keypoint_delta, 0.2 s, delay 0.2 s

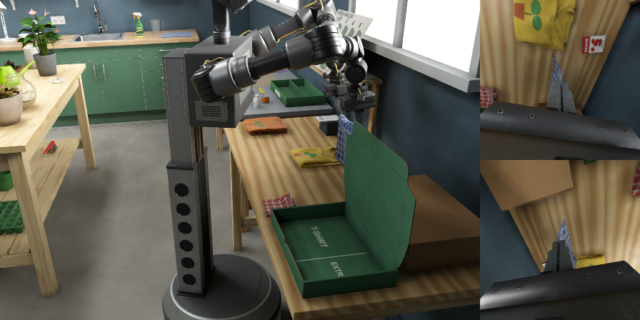R 421 571 1550, 14 99 3, -98 14 -12, 2. L 391 573 1746, 15 99 -1, 98 -14 12, 2. Base. Camera 1658, -1 41 91, 100 2 0

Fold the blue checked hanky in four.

R482520491497499507506499508 L478521515504497470513496470 B500500500
